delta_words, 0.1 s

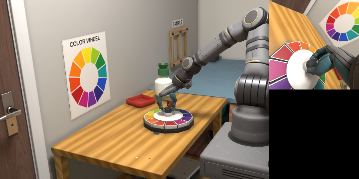R 114 485 1294, 1 100 -1, -98 1 21, 25, tips 9 18 104, 19 54 105, 3 56 105. Base. Camera 552, -2 29 96, 100 6 0

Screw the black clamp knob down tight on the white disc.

R up 3 cw 1 open 2t500500500i499501500m500501500 B500500500
